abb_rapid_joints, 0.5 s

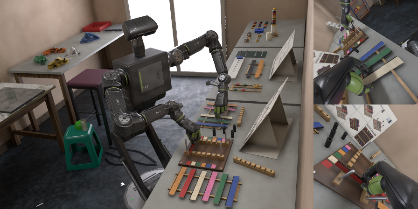R joints 70 26 -97 119 27 -76 68, 414 2 72, 11 -9 -99, 85 52 5, 0, tips 15 39 124, 24 54 125, 6 54 125, -10 43 56, -22 42 51. L joints 22 99 -67 120 125 -24 -76, 269 351 31, 0 0 -100, -48 88 0, 36, tips 15 -21 125, 24 -72 126, 7 -72 125, -10 -40 66, -21 -39 60. Torso joints 419. Base. Camera 1526 -943 1051, -74 50 -45, 60 79 -13
T_ROB_R: MoveAbsJ [70.0,25.9,-96.7,118.6,27.0,-75.6,67.9], vmax, fine, tool0;
T_ROB_R: g_MoveTo 0.0;
T_ROB_R: Set_thumb [15.1,38.9,123.9];
T_ROB_R: Set_index [23.6,53.6,125.2];
T_ROB_R: Set_middle [5.8,53.6,125.1];
T_ROB_R: Set_ring [-10.1,43.2,55.8];
T_ROB_R: Set_little [-21.8,41.6,51.0];
T_ROB_L: MoveAbsJ [22.5,98.9,-67.0,119.6,124.6,-23.7,-76.0], vmax, fine, tool0;
T_ROB_L: g_MoveTo 35.6;
T_ROB_L: Set_thumb [14.9,-21.3,124.8];
T_ROB_L: Set_index [23.6,-72.0,125.7];
T_ROB_L: Set_middle [6.6,-71.8,125.0];
T_ROB_L: Set_ring [-10.2,-40.1,65.7];
T_ROB_L: Set_little [-21.1,-38.6,59.8];
Set_torso [418.5];
Set_base [0.0,0.0,0.0];

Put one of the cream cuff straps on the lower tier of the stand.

T_ROB_R: MoveAbsJ [68.8,25.5,-98.7,116.6,24.7,-73.6,69.0], vmax, fine, tool0;
T_ROB_R: Set_thumb [16.2,48.6,120.7];
T_ROB_R: Set_index [22.2,48.5,123.3];
T_ROB_R: Set_middle [5.5,48.8,123.0];
T_ROB_R: Set_ring [-10.2,43.5,55.6];
T_ROB_R: Set_little [-21.2,41.1,51.3];
T_ROB_L: MoveAbsJ [22.1,96.9,-68.2,117.8,125.1,-22.7,-77.9], vmax, fine, tool0;
T_ROB_L: g_MoveTo 24.4;
T_ROB_L: Set_thumb [15.0,-24.2,124.2];
T_ROB_L: Set_index [23.6,-63.5,125.0];
T_ROB_L: Set_middle [5.6,-66.7,125.2];
T_ROB_L: Set_ring [-10.3,-40.1,65.6];
T_ROB_L: Set_little [-20.7,-38.6,59.9];
Set_torso [419.4];
